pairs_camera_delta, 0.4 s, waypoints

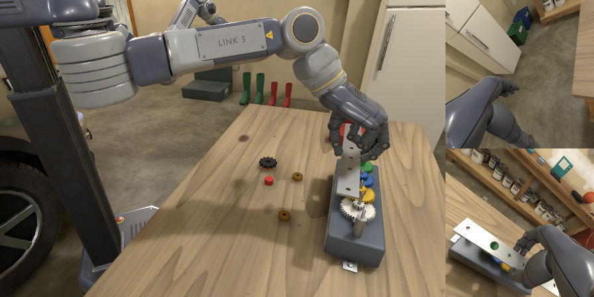R 242 5 493, 8 85 52, 91 15 -38, 27, tips 15 25 124, 24 67 125, 7 67 126, -10 43 56, -22 41 51. L 25 -388 1066, 5 84 54, -95 21 -25, 96, tips 15 12 123, 21 -106 124, 4 -106 125, -13 -107 122, -28 -104 102. Base. Camera 429, -5 -84 -53

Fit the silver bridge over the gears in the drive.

R: position x=+27 y=+15 z=-5 rotation rx=-0.2 ry=+0.3 rz=-0.4 grip=-14 thumb thumb_x=+2 thumb_y=+19 thumb_z=-5 index index_x=-1 index_y=-8 index_z=-2 middle middle_x=-1 middle_y=-10 middle_z=-3 ring ring_x=+0 ring_y=+0 ring_z=+0 little little_x=+0 little_y=+0 little_z=+0 | L: position x=+0 y=-1 z=+0 rotation rx=+0.0 ry=+0.0 rz=+0.0 | base forward=+0 left=+0 turn_left=+0.0
